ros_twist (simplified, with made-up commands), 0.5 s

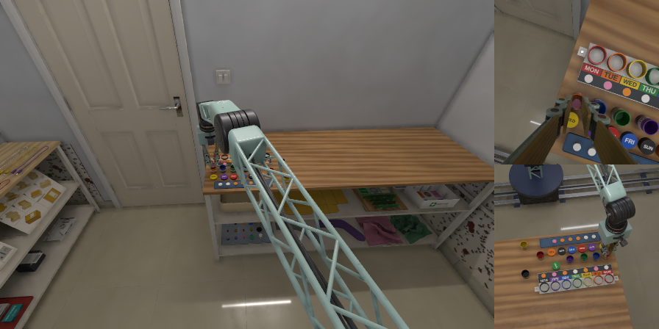R 1095 341 71, 5 1 -100, 19 -98 0, 21. Camera 66 205 870, 78 -5 -62, -6 -100 0

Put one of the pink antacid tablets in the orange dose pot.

twist: {linear: {x: 0.001, y: 0.000, z: -0.013}, angular: {x: 0.00, y: 0.00, z: 0.00}}
gripper: {position: 0.018}
